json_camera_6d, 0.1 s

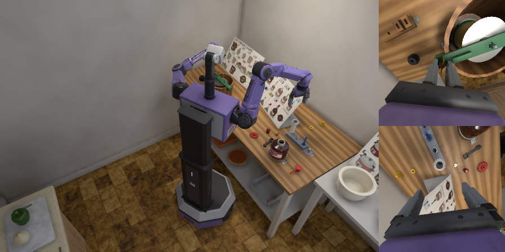R 714 -156 1814, 4 68 73, -97 21 -14, 94. L 196 -466 2267, 5 69 72, -6 72 -69, 22. Base. Camera 2335, -4 -69 -73
{"right": {"position": [0.714, -0.156, 1.814], "rotation": [0.250, 0.698, -0.671, -0.967, 0.211, -0.140], "gripper": 0.094}, "left": {"position": [0.196, -0.466, 2.267], "rotation": [0.997, 0.010, -0.073, -0.058, 0.722, -0.689], "gripper": 0.022}, "base": [0.000, 0.000, 0.000]}

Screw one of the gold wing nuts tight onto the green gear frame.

{"right": {"position": [0.714, -0.156, 1.814], "rotation": [0.250, 0.698, -0.671, -0.967, 0.211, -0.140], "gripper": 0.094}, "left": {"position": [0.196, -0.471, 2.261], "rotation": [0.997, 0.013, -0.070, -0.058, 0.728, -0.683], "gripper": 0.022}, "base": [0.000, 0.000, 0.000]}
